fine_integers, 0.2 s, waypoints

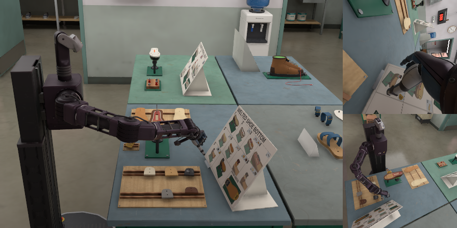R 658 -174 81, 53 -4 -85, 9 100 1, 49, tips 13 -3 105, 12 81 105, 5 36 62, -9 34 55, -18 33 50. Base. Camera 283 -1721 970, 13 90 -41, 99 -14 2
65826,-17429,8102,1243,25839,-225,4871,1299,-260,10467,1222,8109,10524,534,3633,6239,-854,3358,5527,-1820,3306,4991,0,0,0

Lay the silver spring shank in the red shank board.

66610,-18232,4747,-250,25392,100,4858,1281,-205,10411,1214,8072,10535,535,3649,6166,-859,3350,5526,-1792,3327,4953,5,4,2
